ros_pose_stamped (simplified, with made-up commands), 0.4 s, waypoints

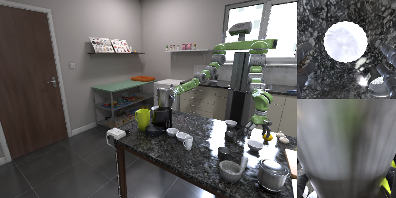R 882 -49 279, 90 42 -10, 42 -91 0, 120, tips 19 -68 147, 18 68 148, -18 65 147, -18 -64 147. L 520 505 104, 0 0 -100, 89 -45 0, 106, tips 18 61 147, 18 -60 147, -18 -61 147, -18 61 147. Base. Camera 1585 983 628, -45 -85 -27, -88 47 -1
right_pose: {position: {x: 0.8818, y: -0.0494, z: 0.2792}, orientation: {x: -0.724, y: -0.158, z: -0.655, w: 0.145}}
right_gripper: {position: 0.1197}
right_thumb: {thumb_x: 0.0185, thumb_y: -0.0678, thumb_z: 0.1468}
right_index: {index_x: 0.0184, index_y: 0.0679, index_z: 0.1480}
right_middle: {middle_x: -0.0184, middle_y: 0.0649, middle_z: 0.1472}
right_ring: {ring_x: -0.0184, ring_y: -0.0644, ring_z: 0.1471}
left_pose: {position: {x: 0.5205, y: 0.5048, z: 0.1042}, orientation: {x: 0.851, y: 0.525, z: -0.002, w: 0.001}}
left_gripper: {position: 0.1060}
left_thumb: {thumb_x: 0.0181, thumb_y: 0.0615, thumb_z: 0.1466}
left_index: {index_x: 0.0184, index_y: -0.0605, index_z: 0.1467}
left_middle: {middle_x: -0.0184, middle_y: -0.0606, middle_z: 0.1465}
left_ring: {ring_x: -0.0184, ring_y: 0.0608, ring_z: 0.1470}
base: {forward: 0.0000, left: 0.0000, turn_left: 0.000}

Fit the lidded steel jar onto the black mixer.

right_pose: {position: {x: 0.8819, y: -0.0498, z: 0.2781}, orientation: {x: -0.723, y: -0.160, z: -0.656, w: 0.146}}
right_gripper: {position: 0.1261}
right_thumb: {thumb_x: 0.0185, thumb_y: -0.0842, thumb_z: 0.1406}
right_index: {index_x: 0.0184, index_y: 0.0855, index_z: 0.1399}
right_middle: {middle_x: -0.0184, middle_y: 0.0817, middle_z: 0.1422}
right_ring: {ring_x: -0.0184, ring_y: -0.0815, ring_z: 0.1421}
left_pose: {position: {x: 0.5201, y: 0.5044, z: 0.1047}, orientation: {x: 0.852, y: 0.523, z: 0.001, w: 0.000}}
left_gripper: {position: 0.1065}
left_thumb: {thumb_x: 0.0181, thumb_y: 0.0617, thumb_z: 0.1466}
left_index: {index_x: 0.0184, index_y: -0.0608, index_z: 0.1467}
left_middle: {middle_x: -0.0184, middle_y: -0.0609, middle_z: 0.1465}
left_ring: {ring_x: -0.0184, ring_y: 0.0612, ring_z: 0.1469}
base: {forward: 0.0000, left: 0.0002, turn_left: 0.000}
